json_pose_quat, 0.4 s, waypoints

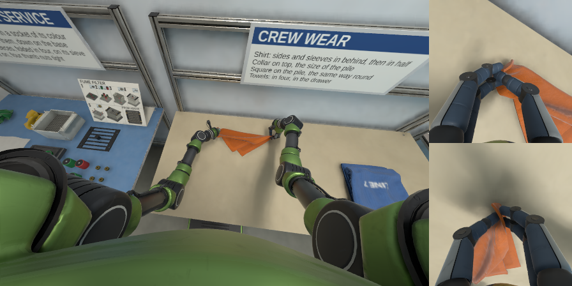R 679 -342 847, 0 0 -100, -90 -44 0, 0, tips 0 -10 145, 12 6 146, -12 6 147. L 682 62 851, 67 -4 -74, 23 -94 26, 0, tips 0 -4 142, 12 -4 147, -12 4 142. Base. Head 6 60. Camera 101 6 1698, 49 5 -87, 10 -100 0
{"right": {"position": [0.679, -0.342, 0.847], "rotation": [0.000, 0.848, -0.531, -0.001], "gripper": 0.000, "thumb": [0.000, -0.010, 0.145], "index": [0.012, 0.006, 0.146], "middle": [-0.012, 0.006, 0.147]}, "left": {"position": [0.682, 0.062, 0.851], "rotation": [0.083, 0.920, 0.157, 0.348], "gripper": 0.000, "thumb": [0.000, -0.004, 0.142], "index": [0.012, -0.004, 0.147], "middle": [-0.012, 0.004, 0.142]}, "base": [0.000, 0.000, 0.000], "head": [0.099, 1.051]}

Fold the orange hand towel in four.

{"right": {"position": [0.683, -0.389, 0.841], "rotation": [0.000, 0.842, -0.540, 0.001], "thumb": [0.000, 0.023, 0.123], "index": [0.012, -0.019, 0.131], "middle": [-0.012, -0.022, 0.130]}, "left": {"position": [0.685, 0.016, 0.846], "rotation": [0.091, 0.919, 0.159, 0.348], "thumb": [0.000, -0.030, 0.122], "index": [0.012, 0.024, 0.130], "middle": [-0.012, 0.020, 0.132]}, "head": [0.096, 1.051]}
